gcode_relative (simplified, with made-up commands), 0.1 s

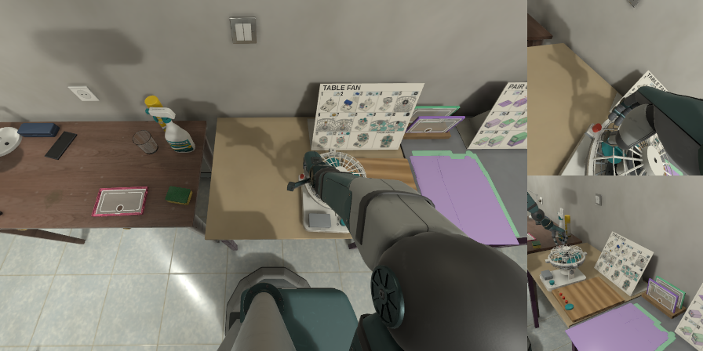R 92 557 217, 2 6 -100, 6 100 6, 23, tips 15 28 125, 21 66 125, 4 66 125. Base. Head 90 65. Camera -60 234 884, 0 42 -91, 100 0 0

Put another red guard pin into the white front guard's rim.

G91 G1 X1.5 Y-0.3 Z5.9 A0.0 B0.0 C-0.3 S26.7
M100 (thumb) -0.1 -1.0 0.0
M100 (index) 0.3 1.6 -0.1
M100 (middle) 0.0 1.0 0.5
